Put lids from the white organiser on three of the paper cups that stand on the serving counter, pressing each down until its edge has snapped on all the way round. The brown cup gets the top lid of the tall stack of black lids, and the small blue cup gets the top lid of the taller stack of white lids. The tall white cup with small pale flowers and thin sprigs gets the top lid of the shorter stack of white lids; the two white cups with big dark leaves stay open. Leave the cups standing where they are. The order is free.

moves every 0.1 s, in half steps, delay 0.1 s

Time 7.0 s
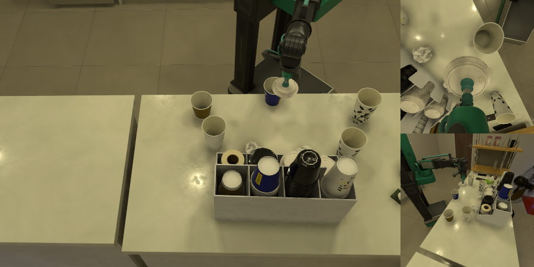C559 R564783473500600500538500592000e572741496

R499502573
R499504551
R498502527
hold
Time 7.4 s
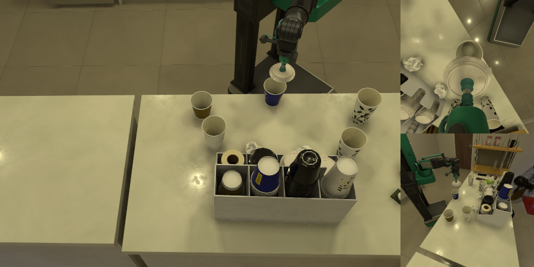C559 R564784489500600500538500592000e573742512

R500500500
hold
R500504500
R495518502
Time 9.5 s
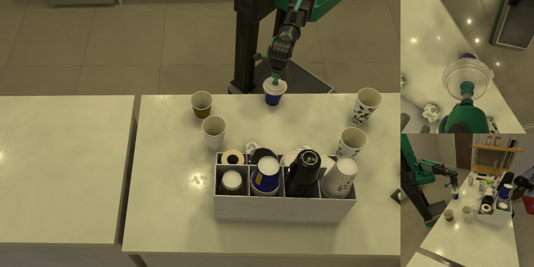C559 R561811493500600500538500592000e570765515

R501500498
R500488500
R500476500
R500466500491500505500
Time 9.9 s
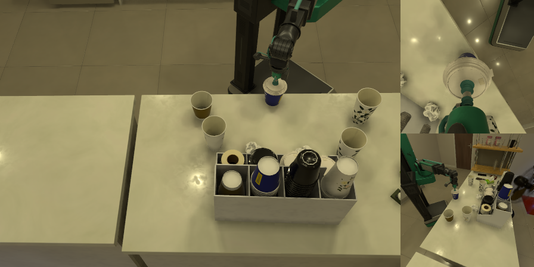C559 R561809492500600500538500592040e571764515

R502460496479500509500
R505442493469500511500
R505428487464500514500
R507422477464500515500
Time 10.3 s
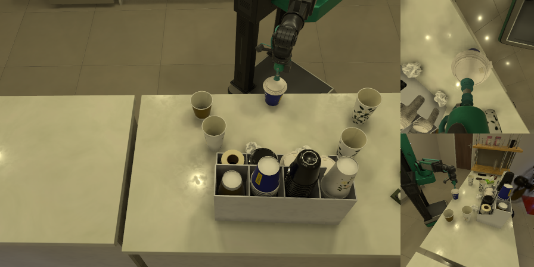C559 R561797491492598480538521590040e575754523

R511426468462500515500
R517434457461500512500
R521442448461500510500
R523450438459500509500
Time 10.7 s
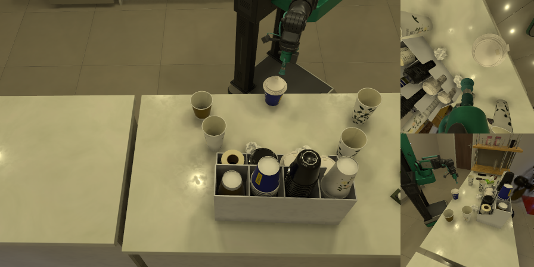C559 R564784484484589458535545582040e579748527

R525460433459498509500
R529470430460498508500
R528476425460498508500
R529484423464498505500
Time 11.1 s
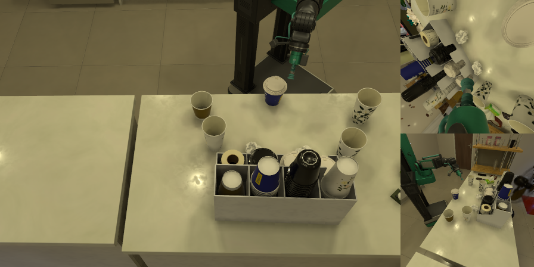C559 R569776470480573435531568566040e586747525

R528488425471496501500
R531492424484496498500
R530496421495496496500
R530500421507498492500
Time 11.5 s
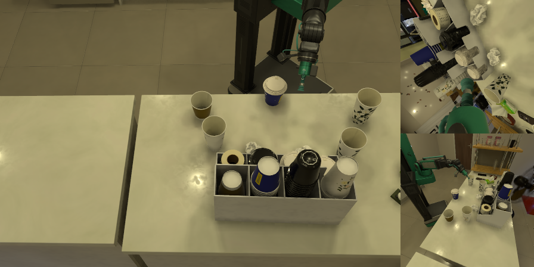C559 R575774454481561423529578555040e590750517

R527502423520498489500
R527502423531498489500
R527504423537498489500
R528508421539498488500
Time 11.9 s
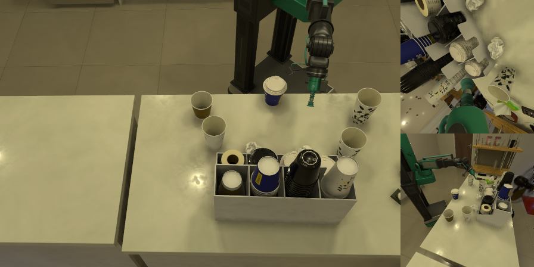C559 R581774438486573433534567567040e592745497

R527512423539498488500
R525514422541498491500
R525516422540500492500
R525520422540500492500
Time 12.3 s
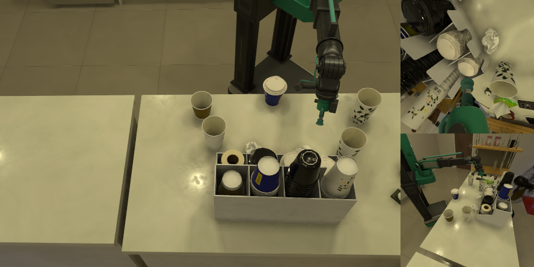C559 R587777421493590457537542583040e593739470

R523522427540500492500
R520522430542500493500
R519522437539500494500
R515518452532500496500
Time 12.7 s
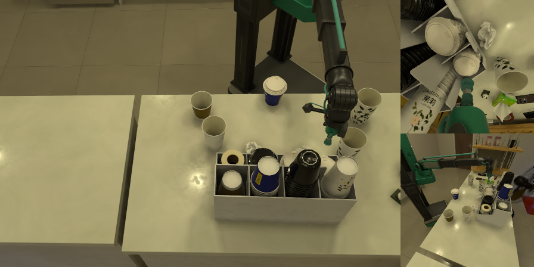C559 R591781406498599485539515591040e595738441

R511514468526500495500
R505506483516500498500
R500502494
hold
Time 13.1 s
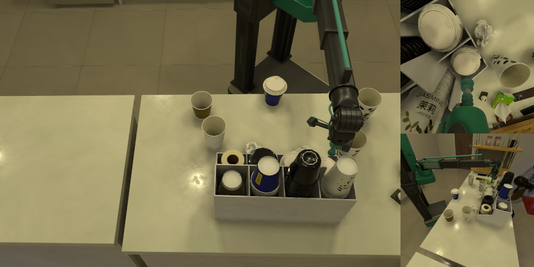C559 R593784400500600500539500592040e596740425

hold
R499522497500500500460
R499548493
R497572492
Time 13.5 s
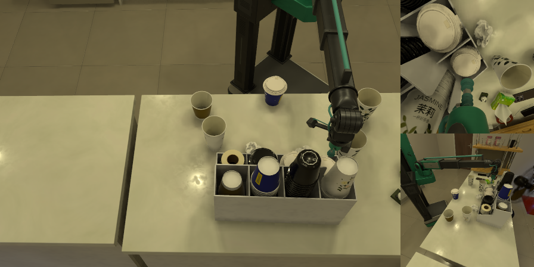C559 R593787400500600500539500592040e596741425

R498580495
R499570497
R500552500
R500536500
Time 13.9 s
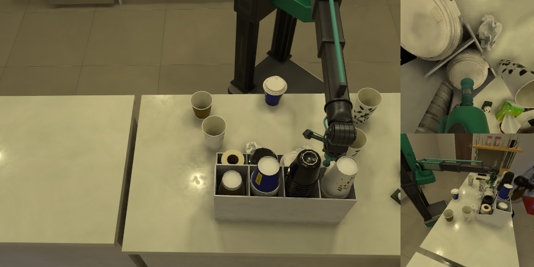C559 R593801399500600500539500592000e595754424

R500524500
R500514500
hold
hold
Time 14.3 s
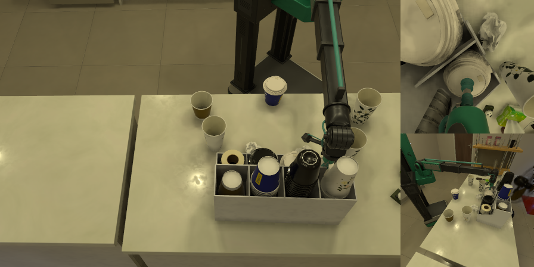C559 R593806399500600500539500592000e595759424

R500484500
R499462502
R494436510
R485420520
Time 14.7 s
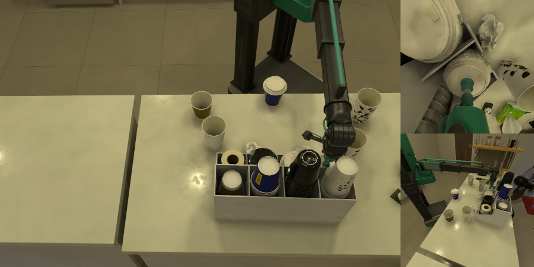C559 R592800399500600500539500592000e595756424

R468418537
R449424552
R425444558
R405464554
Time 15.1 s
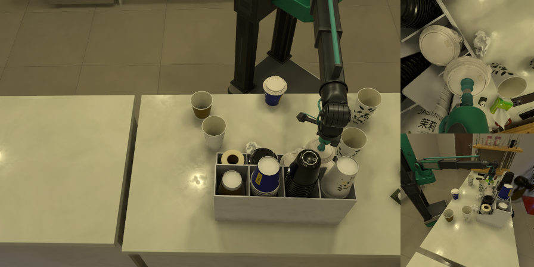C559 R584784408500600500539500592000e590742431

R397478547
R391482544
R390484542
R391484540
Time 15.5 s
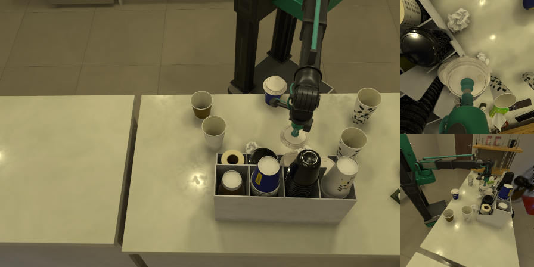C559 R563780418500600500539500592000e571736440

R392486538
R389486539
R392486538
R389486539
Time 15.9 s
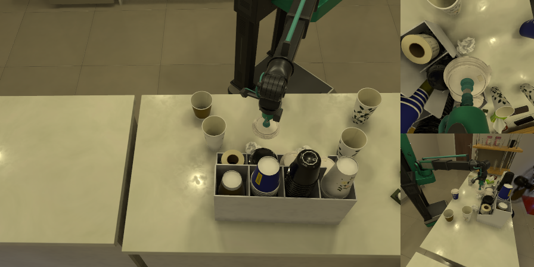C559 R540777426500600500539500592000e551734448

R389488539
R392490536
R398490532
R410492530
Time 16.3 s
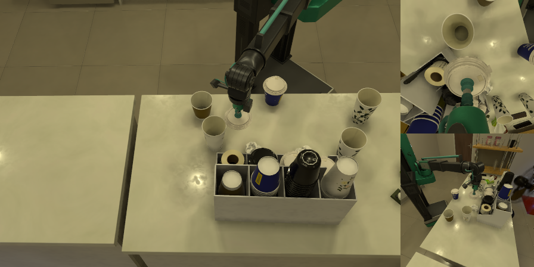C559 R515774435500600500539500592000e526731456

R430494523
R450496516
R473496508
hold
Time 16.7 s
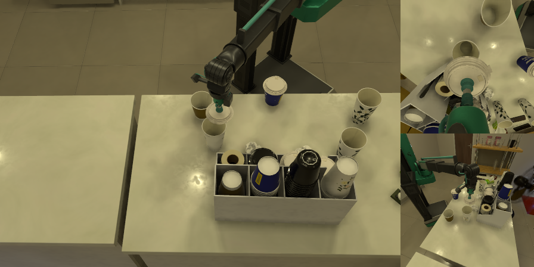C559 R503773438500600500539500592000e516730459

R500500500
hold
R500504500
R495518502
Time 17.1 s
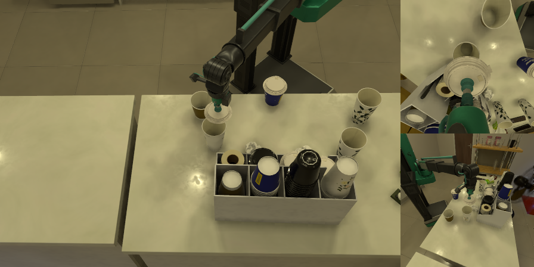C559 R503773439500600500539500592000e516730459

R487538506
R484558508
R484568508
R489572506
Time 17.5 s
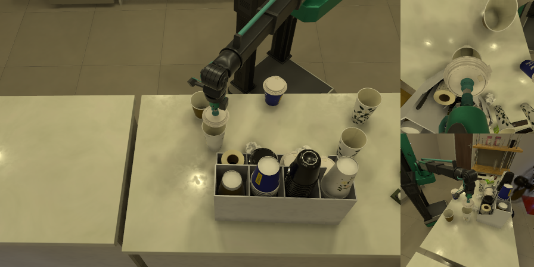C559 R500784440500600500539500592000e513740461

R494570504
R497556501
R500540500
R500526500
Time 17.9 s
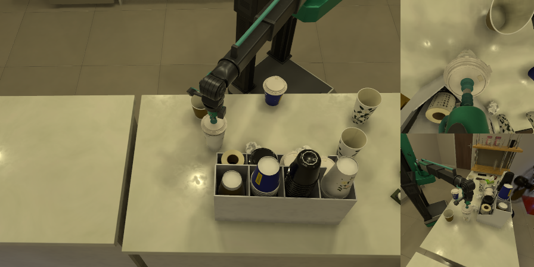C559 R499795440500600500539500592000e513749461

R500520500
R500520500
R501526498
R501536498
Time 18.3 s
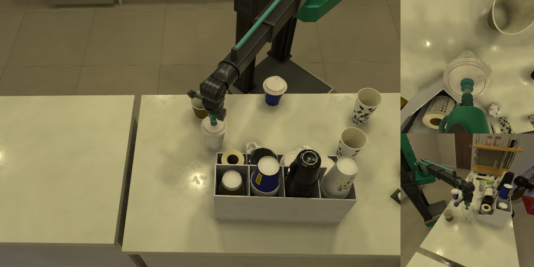C559 R499798441500600500539500592000e513752461

R499542497
hold
R501530498
hold
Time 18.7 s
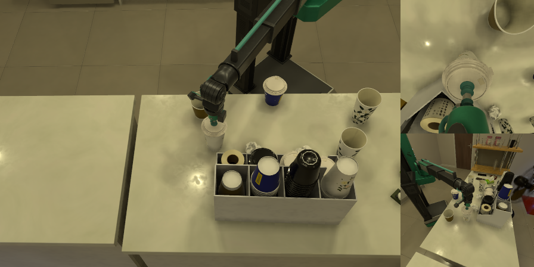C559 R499800441500600500539501592000e513755461

hold
R499516497501500498530
R499502497
R498490499
R500478500499500502500
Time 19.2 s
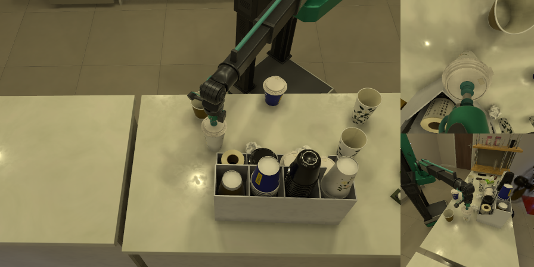C559 R499800440500600500539500592000e513754461

R502470501491500507500
R503466499482500512500
R505454498472500517500
R509444495468500520500
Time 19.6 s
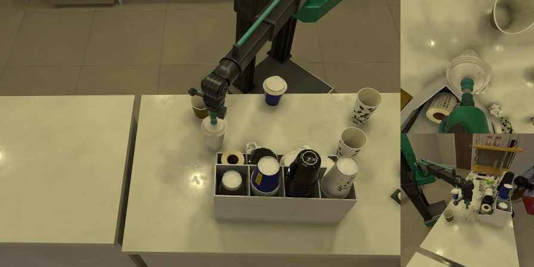C559 R500793440494599491538510592040e517747467

R515440489466500521500
R521440485464500520500
R527446481464500520500
R531452476464500520500
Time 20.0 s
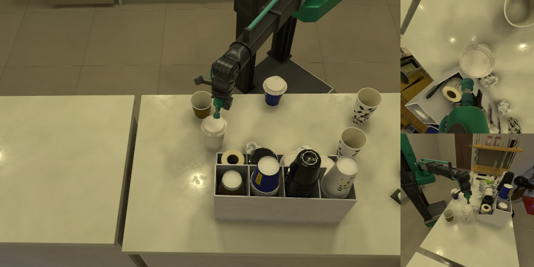C559 R502782438482594470536534587040e524741474

R540462471465498518500
R545466469466498514500
R546474467475498509500
R547480465483498504500
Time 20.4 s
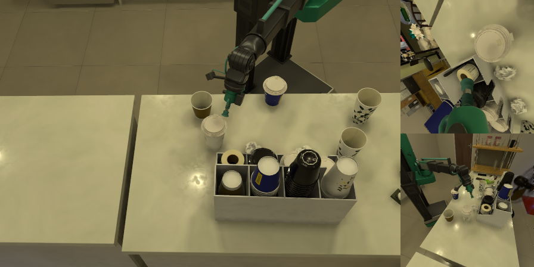C559 R511773432471579446529561574040e538740479

R548484461495498496500
R551486460506498490500
R550490458519498486500
R546496456528498483500
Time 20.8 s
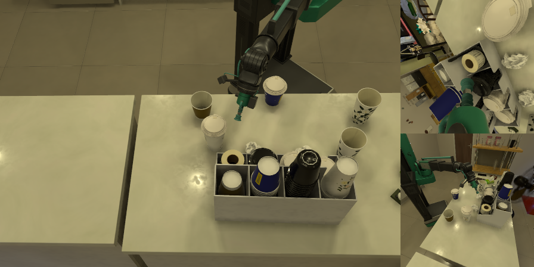C559 R520770425473579444529562573040e544737474

R547498454534500481500
R544500455534500481500
R545504453535500482500
R540506454537500483500
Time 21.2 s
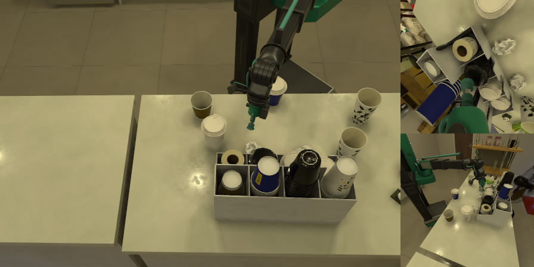C559 R530769416484591462535541584040e547731456

R538508455539500483500
R531508461536500485500
R524508469531500487500
R518508477526500489500
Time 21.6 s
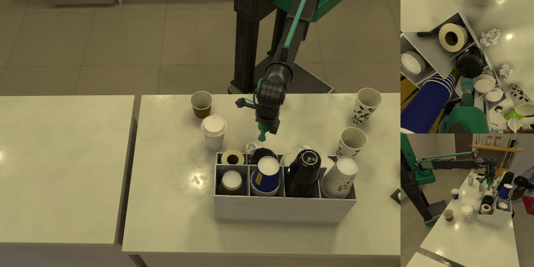C559 R538771407495599488539513591040e548728435

R512504487
R504500495505500498500
hold
hold
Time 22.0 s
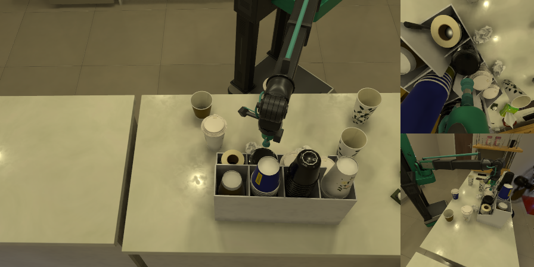C559 R540772403500600500539500592040e548728426

R500524496500498500460
R500548494
R501572492500500500500
R500580494
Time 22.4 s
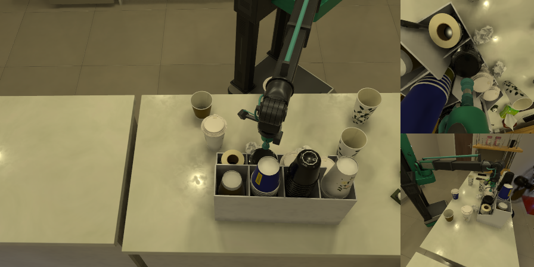C559 R540776403500600500538500592040e548733426

R502570496
R501552498
R500536500
R500526500
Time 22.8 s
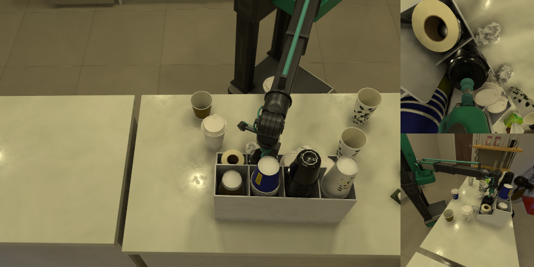C559 R540790402500600500539500592000e548745425

R500514500
hold
hold
R499484502
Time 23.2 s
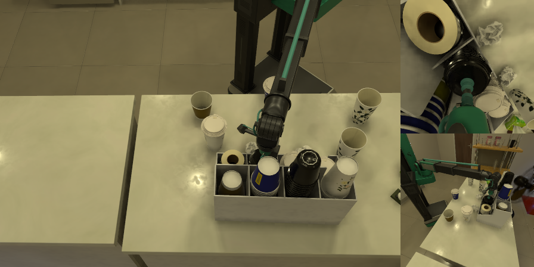C559 R540793402500600500539500592000e548748425

R498464504
R496440516
R490428530
R478440560
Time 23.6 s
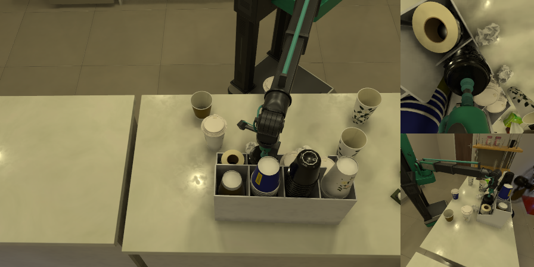C559 R540787403500600500539500592000e548742426

R465462585
R452484597
R442498595
R437506591
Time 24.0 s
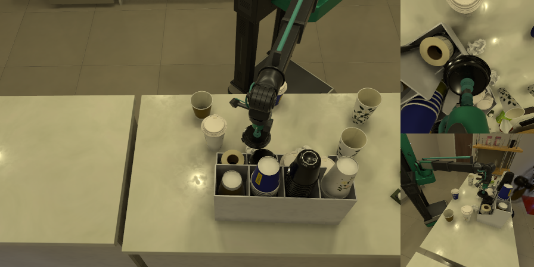C559 R533778419500600500539500592000e542734441

R435508592
R433508591
R432508593
R433510590
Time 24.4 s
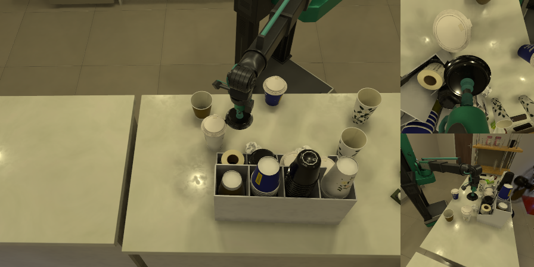C559 R519779438500600500539500592000e531736460

R430510593
R429510590
R432510587
R436510582
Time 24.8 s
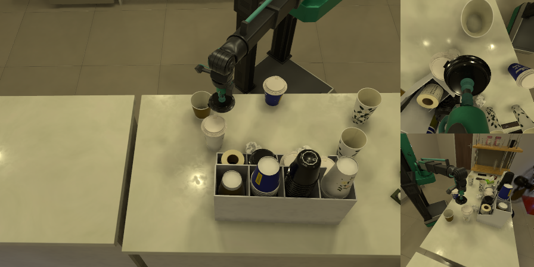C559 R505781457500600500539500592000e519738477

R445510573
R455508557
R468506541
R483502521
